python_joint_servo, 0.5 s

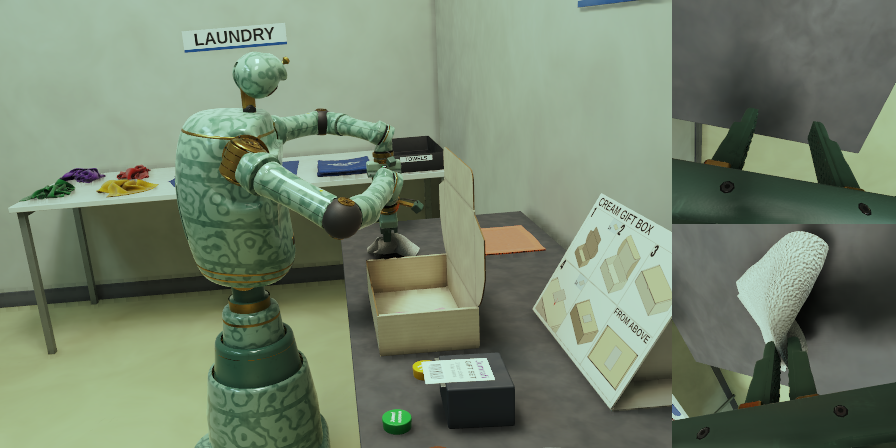R joints 69 40 -75 113 102 -76 88, 424 -54 77, 0 54 -84, -1 -84 -54, 9. L joints 97 56 -97 109 119 -101 -6, 455 271 112, -1 -1 -100, -100 1 1, 50. Torso joints 337. Base. Camera 269 -1857 638, 1 96 -27, 100 -3 -8
right.servo_j([1.197, 0.707, -1.307, 1.965, 1.789, -1.322, 1.537])
right.gripper.move(0.009)
left.servo_j([1.690, 0.977, -1.685, 1.907, 2.083, -1.760, -0.105])
left.gripper.move(0.050)
torso.move(0.337)
base.move(0.000, 0.000, 0.000)

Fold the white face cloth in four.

right.servo_j([1.113, 0.802, -1.271, 1.957, 1.810, -1.250, 1.373])
right.gripper.move(0.005)
